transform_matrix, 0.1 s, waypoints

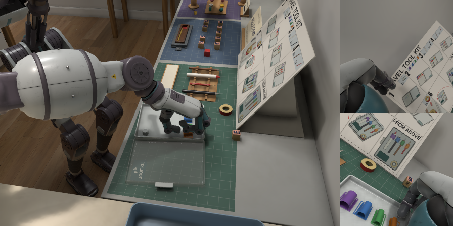R 703 -64 14, 4 4 -100, 85 53 6, 15, tips 24 33 133, 26 83 135, 9 54 93. L 570 407 368, 0 0 -100, -100 0 0, 119, tips 21 14 152, 30 -130 154, 6 -130 154. Camera 1068 -568 643, -48 57 -66, 78 62 -3
right matrix: -0.531 0.846 0.044 0.703 0.848 0.529 0.038 -0.064 0.009 0.058 -0.998 0.014; gripper: 0.015; thumb: 0.024 0.033 0.133; index: 0.026 0.083 0.135; middle: 0.009 0.054 0.093
left matrix: 0.000 -1.000 -0.001 0.570 -1.000 0.000 0.000 0.407 0.000 0.001 -1.000 0.368; gripper: 0.119; thumb: 0.021 0.014 0.152; index: 0.030 -0.130 0.154; middle: 0.006 -0.130 0.154

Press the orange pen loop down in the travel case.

right matrix: -0.532 0.846 0.021 0.700 0.847 0.532 0.020 -0.066 0.006 0.028 -1.000 0.016; index: 0.025 0.083 0.135; middle: 0.009 0.054 0.092
left matrix: 0.000 -1.000 0.000 0.569 -1.000 0.000 -0.001 0.407 0.001 0.000 -1.000 0.369
